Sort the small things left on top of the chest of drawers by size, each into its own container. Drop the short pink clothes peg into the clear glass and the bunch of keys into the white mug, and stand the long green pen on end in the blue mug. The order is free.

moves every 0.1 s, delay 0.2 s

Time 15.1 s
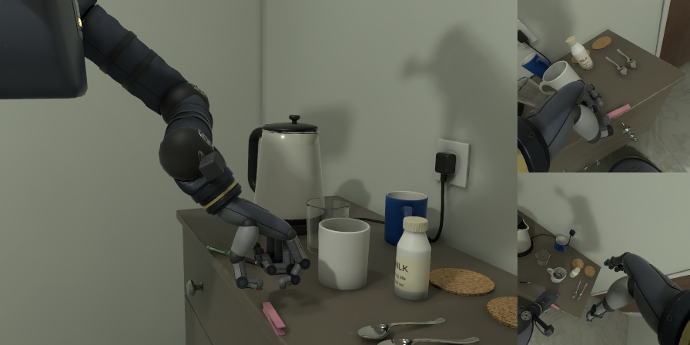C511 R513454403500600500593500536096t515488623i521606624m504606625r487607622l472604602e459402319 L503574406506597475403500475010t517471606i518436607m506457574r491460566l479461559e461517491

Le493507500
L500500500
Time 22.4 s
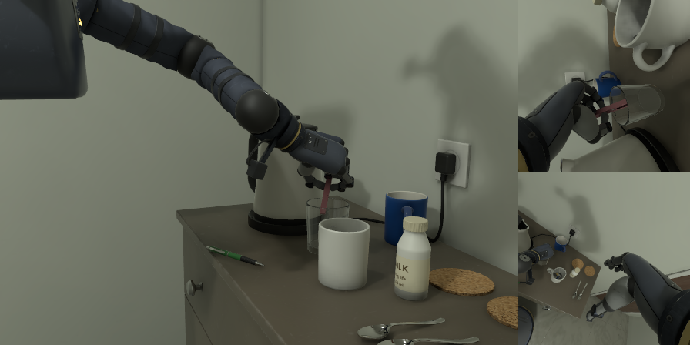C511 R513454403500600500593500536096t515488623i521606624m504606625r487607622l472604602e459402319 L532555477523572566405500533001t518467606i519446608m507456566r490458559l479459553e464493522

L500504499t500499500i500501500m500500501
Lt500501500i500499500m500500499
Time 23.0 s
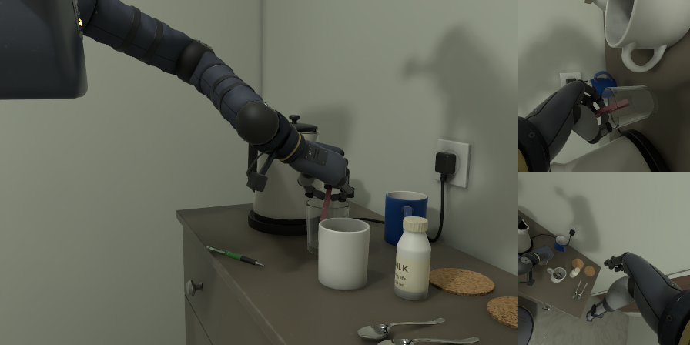C511 R513454403500600500593500536096t515488623i521606624m504606625r487607622l472604602e459402319 L532558477523572565406500533005t517470606i519444608m507456566r490458559l479459553e464494521

Lt500499500m500500506r500501505l500501504
Li499496500m500500506l500501504
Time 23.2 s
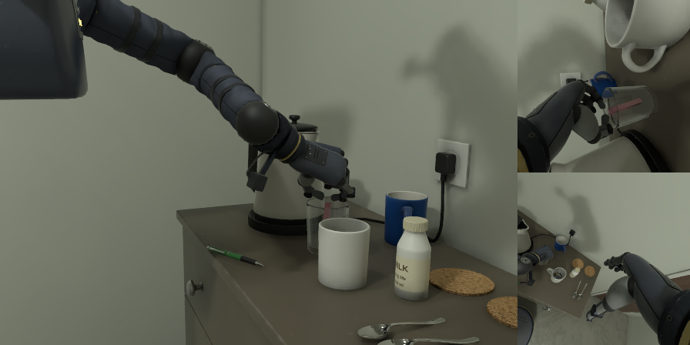C511 R513454403500600500593500536096t515488623i521606624m504606625r487607622l472604602e459402319 L532558477523572565406500533008t517472607i519442608m507456566r490458559l479460554e464494521

Lm500500504r500500504l500500503
hold
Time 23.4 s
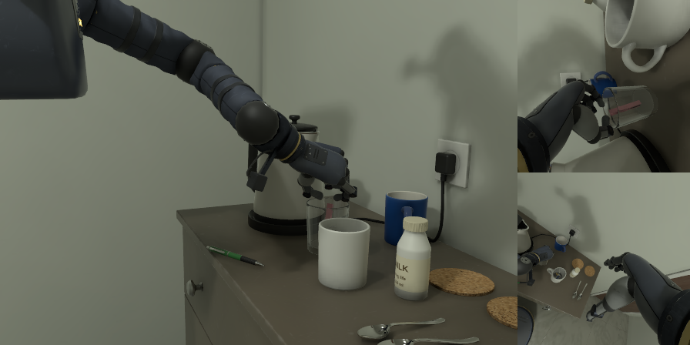C511 R513454403500600500593500536096t515488623i521606624m504606625r487607622l472604602e459402319 L532558477523572565406500533010t517471607i518437608m507456570r490459563l478461556e464494521

Lm500500502l501500501
Ll501500501
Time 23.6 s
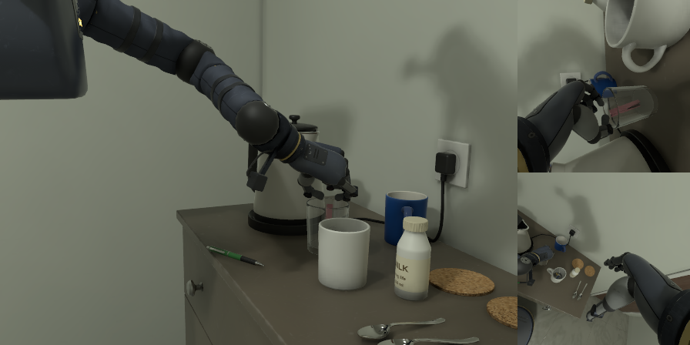C511 R513454403500600500593500536096t515488623i521606624m504606625r487607622l472604602e459402319 L532558477523572565406500533009t517471606i518436608m507457573r490459565l478461558e464494521

hold
L499499500499499500500
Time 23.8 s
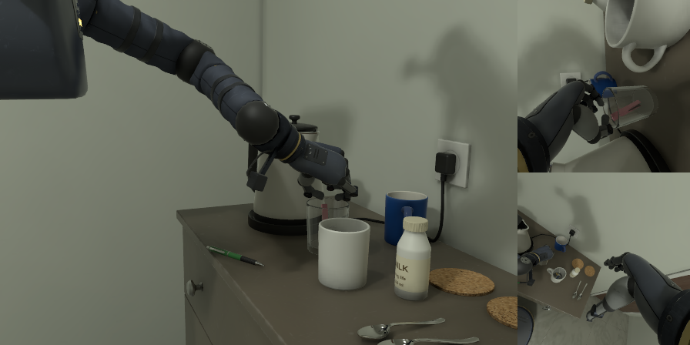C511 R513454403500600500593500536096t515488623i521606624m504606625r487607622l472604602e459402319 L532558477523572565406500533009t517470606i518436608m507457574r490459565l479461559e464494521

L498497499498497500500
L496494498496495501500
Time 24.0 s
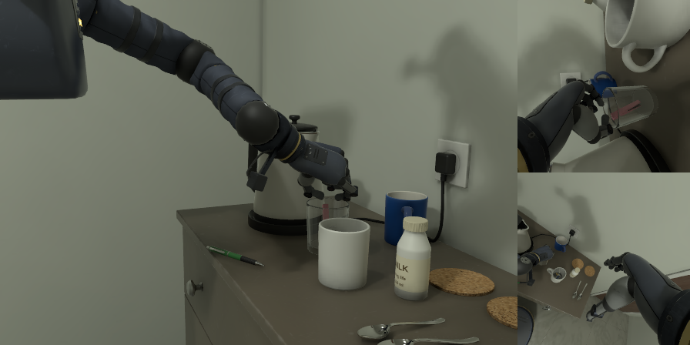C511 R513454403500600500593500536096t515488623i521606624m504606625r487607622l472604602e459402319 L532557477522573565405500532009t517470606i518436608m507456574r490459566l479461559e464494521

L494493497493492502500
L491494498491489503500t500501500i500499500
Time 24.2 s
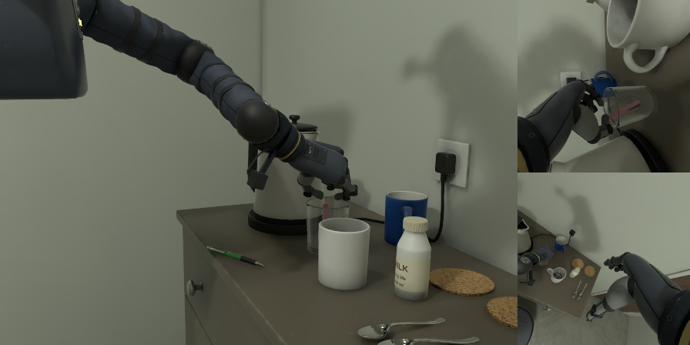C511 R513454403500600500593500536096t515488623i521606624m504606625r487607622l472604602e459402319 L532557477521574564405501530009t517470606i518436608m507456574r490459566l479461559e464494521

L488495497490487502500
L486496497488486502500
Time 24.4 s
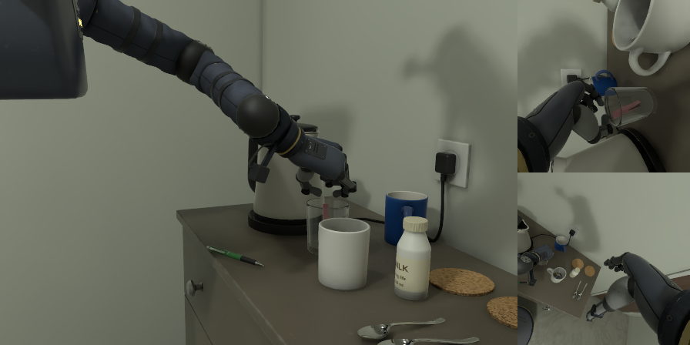C511 R513454403500600500593500536096t515488623i521606624m504606625r487607622l472604602e459402319 L530555476515578561403501523009t517470606i518436608m507456574r490459566l479461559e463495521

L484498497487486501500e494506504
L484499498488485501500
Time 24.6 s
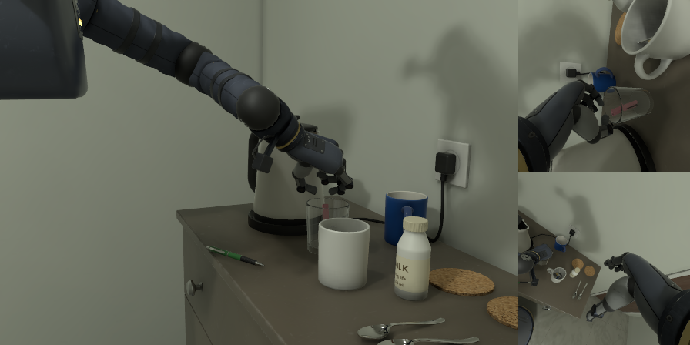C511 R513454403500600500593500536096t515488623i521606624m504606625r487607622l472604602e459402319 L526555475506584553401500511010t517471606i518435608m507456574r490459566l479461559e462496522

L483500498488485500500
L483501498488486499500
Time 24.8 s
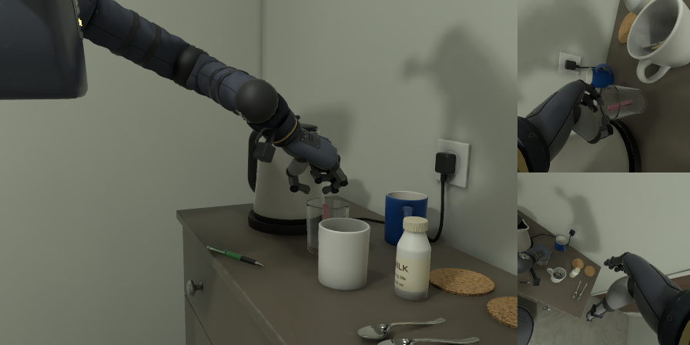C511 R513454403500600500593500536096t515488623i521606624m504606625r487607622l472604602e459402319 L523554474502588547400501502010t517471606i518435608m507456574r490459566l479461559e460498523

L482502498488486499500
L482502498488486498500
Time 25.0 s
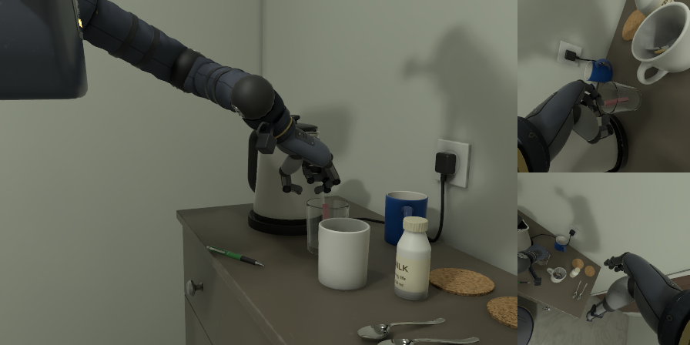C511 R513454403500600500593500536096t515488623i521606624m504606625r487607622l472604602e459402319 L518555473496593537401501489010t517471606i518435608m507456574r490459566l479461559e458500524

L481503498488486497500
L480504498488486497500
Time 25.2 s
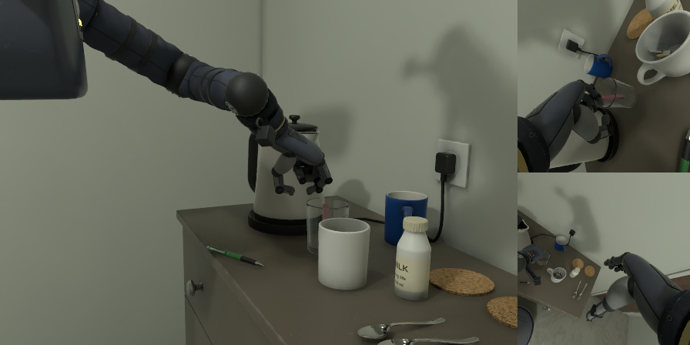C511 R513454403500600500593500536096t515488623i521606624m504606625r487607622l472604602e459402319 L514555472494596527402501478010t517471606i518435608m507456574r490459566l479461559e455503525

L480504497488486496500e484512506
L480505498489485496500e484511505
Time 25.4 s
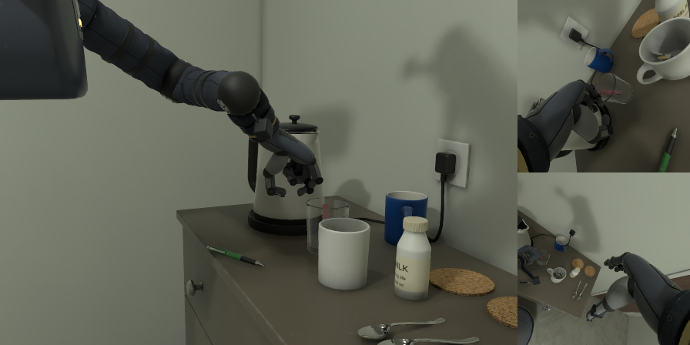C511 R513454403500600500593500536096t515488623i521606624m504606625r487607622l472604602e459402319 L511556471494598520405501470010t517471606i518435608m507456574r490459566l479461559e451506526

L479506498489485495500
L479506498489486494500
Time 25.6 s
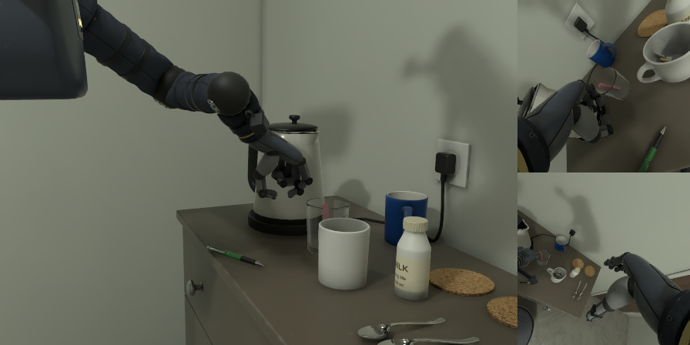C511 R513454403500600500593500536096t515488623i521606624m504606625r487607622l472604602e459402319 L507557470496599511408501460010t517471606i518435608m507456574r490459566l479461559e447509528

L478507497490486494500
L477509497490486493500
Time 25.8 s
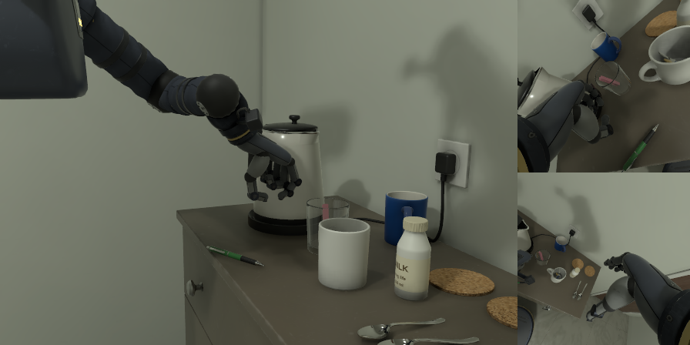C511 R513454403500600500593500536096t515488623i521606624m504606625r487607622l472604602e459402319 L502558470499600502414500450010t517471606i518435608m507456574r490459566l479461559e442512529

L476511497490486492500
L475512498491486492500
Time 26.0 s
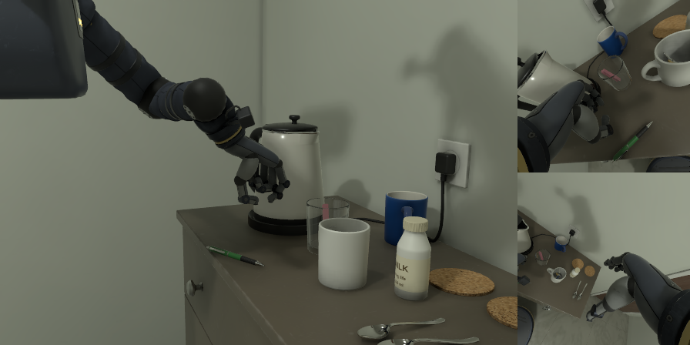C511 R513454403500600500593500536096t515488623i521606624m504606625r487607622l472604602e459402319 L498560469504600494420500441010t517471606i518435608m507456574r490459566l479461559e437516529

L473516498493488493500e475513501
L473519497495491495500
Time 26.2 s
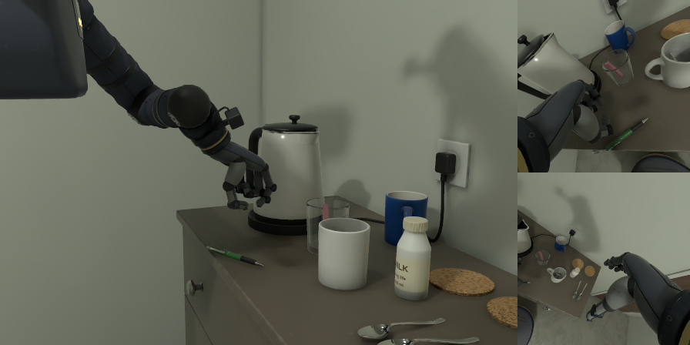C511 R513454403500600500593500536096t515488623i521606624m504606625r487607622l472604602e459402319 L493562468512599488426500432010t517471606i518435608m507456574r490459566l479461559e431520529

L478520497497496497500
L485520498499499499500
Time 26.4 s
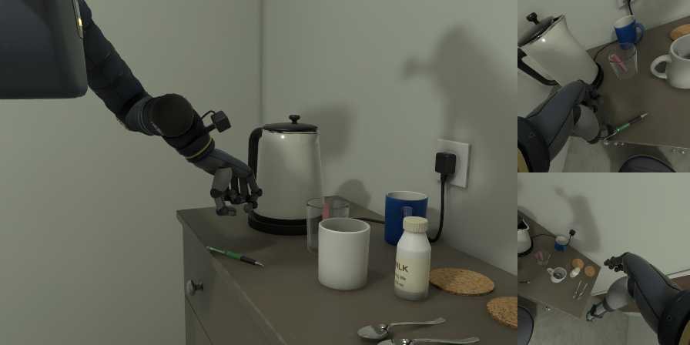C511 R513454403500600500593500536096t515488623i521606624m504606625r487607622l472604602e459402319 L487566467518597484432500426010t517471606i518435608m507456574r490459566l479461559e426522529

L492515499
L497509500
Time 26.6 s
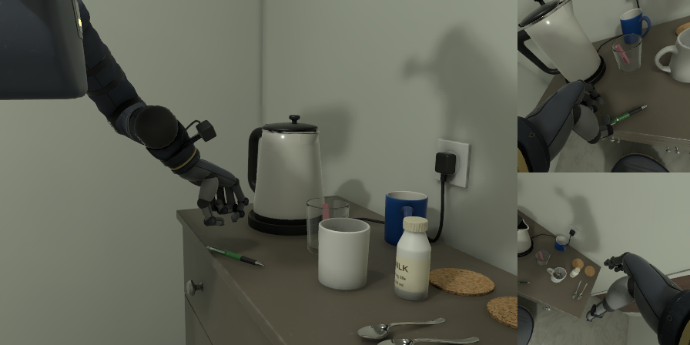C511 R513454403500600500593500536096t515488623i521606624m504606625r487607622l472604602e459402319 L483570467520596483434500425010t517471606i518435608m507456574r490459566l479461559e422524529

L499505501
L500502500
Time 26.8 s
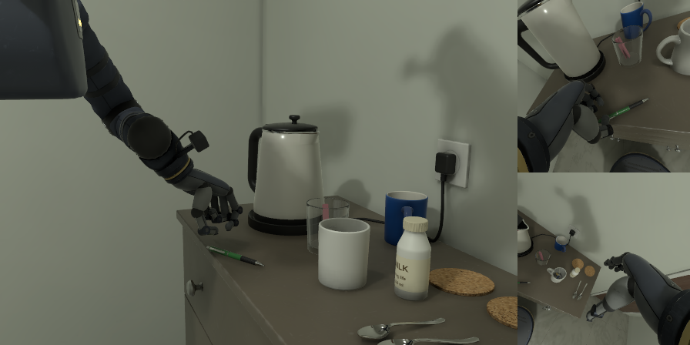C511 R513454403500600500593500536096t515488623i521606624m504606625r487607622l472604602e459402319 L481573466520596483434500425010t517471606i518435608m507456574r490459566l479461559e421524529

hold
L500500500
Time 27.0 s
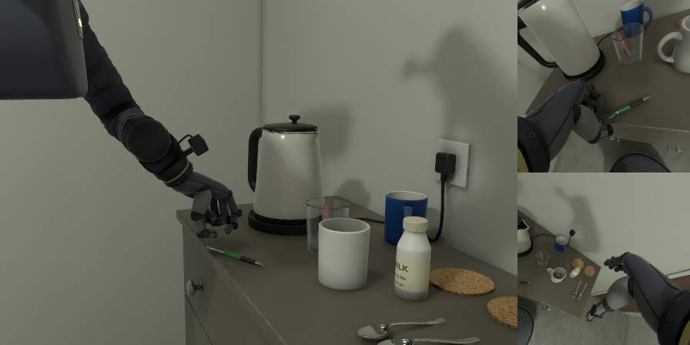C511 R513454403500600500593500536096t515488623i521606624m504606625r487607622l472604602e459402319 L481574467520597483434500425010t517471606i518435608m507456574r490459566l479461559e421524529

hold
hold
L500508499
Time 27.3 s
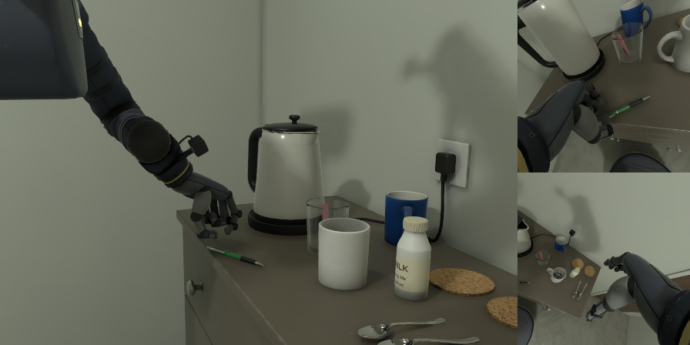C511 R513454403500600500593500536096t515488623i521606624m504606625r487607622l472604602e459402319 L481574467520597483434500425010t517471606i518435608m507456574r490459566l479461559e421524529

L500516499500499500500e500502497
L499518499
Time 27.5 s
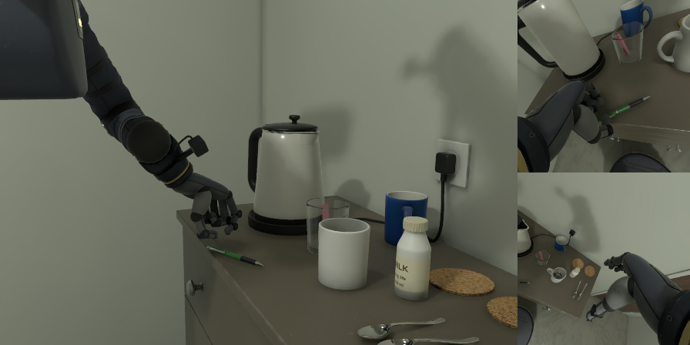C511 R513454403500600500593500536096t515488623i521606624m504606625r487607622l472604602e459402319 L481576466520597483434500425010t517471606i518435608m507456574r490459566l479461559e421525528

L500515500
L500512500
